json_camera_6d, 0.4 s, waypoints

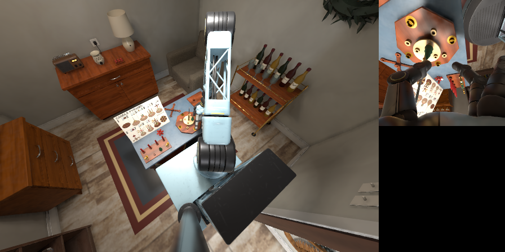R 56 -77 1162, -32 54 78, 22 84 -49, 49, tips 0 -37 176, 30 125 157, 0 35 178, -30 123 159. Camera 1150, 0 -49 -87
{"arm": {"position": [0.056, -0.077, 1.162], "rotation": [0.921, -0.020, 0.388, 0.224, 0.843, -0.490], "gripper": 0.049, "thumb": [0.000, -0.037, 0.176], "index": [0.030, 0.125, 0.157], "middle": [0.000, 0.035, 0.178], "ring": [-0.030, 0.123, 0.159]}}

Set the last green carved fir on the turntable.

{"arm": {"position": [-0.009, -0.001, 1.124], "rotation": [0.812, -0.270, 0.517, 0.514, 0.750, -0.416], "gripper": 0.049, "thumb": [0.000, -0.037, 0.176], "index": [0.030, 0.124, 0.157], "middle": [0.000, 0.035, 0.178], "ring": [-0.030, 0.125, 0.156]}}
